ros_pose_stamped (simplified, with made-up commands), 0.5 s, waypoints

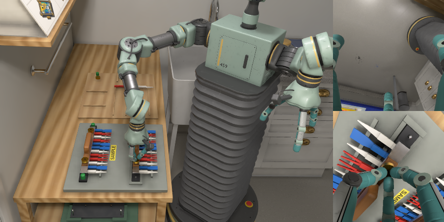R 567 -146 885, 0 0 -100, 71 -70 0, 7, tips 0 -11 146, 10 6 147, -10 6 147. L 511 368 1260, 0 0 -100, 0 -100 0, 142, tips 0 82 147, 71 -41 147, -71 -41 147. Base. Camera 1352 494 1818, -69 -45 -57, -59 81 7
right_pose: {position: {x: 0.5673, y: -0.1457, z: 0.8853}, orientation: {x: 0.922, y: 0.387, z: 0.001, w: 0.001}}
right_gripper: {position: 0.0069}
right_thumb: {thumb_x: 0.0000, thumb_y: -0.0114, thumb_z: 0.1465}
right_index: {index_x: 0.0098, index_y: 0.0060, index_z: 0.1467}
right_middle: {middle_x: -0.0097, middle_y: 0.0059, middle_z: 0.1466}
left_pose: {position: {x: 0.5114, y: 0.3678, z: 1.2596}, orientation: {x: 1.000, y: 0.000, z: -0.001, w: 0.001}}
left_gripper: {position: 0.1421}
left_thumb: {thumb_x: 0.0000, thumb_y: 0.0820, thumb_z: 0.1466}
left_index: {index_x: 0.0711, index_y: -0.0411, index_z: 0.1465}
left_middle: {middle_x: -0.0711, middle_y: -0.0411, middle_z: 0.1465}
base: {forward: 0.0000, left: 0.0000, turn_left: 0.000}

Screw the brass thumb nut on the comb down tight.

right_pose: {position: {x: 0.5670, y: -0.1455, z: 0.8853}, orientation: {x: 0.720, y: 0.694, z: 0.001, w: 0.001}}
right_gripper: {position: 0.0070}
right_thumb: {thumb_x: 0.0000, thumb_y: -0.0113, thumb_z: 0.1464}
right_index: {index_x: 0.0098, index_y: 0.0058, index_z: 0.1467}
right_middle: {middle_x: -0.0096, middle_y: 0.0059, middle_z: 0.1467}
left_pose: {position: {x: 0.5115, y: 0.3677, z: 1.2594}, orientation: {x: 1.000, y: 0.000, z: -0.001, w: 0.001}}
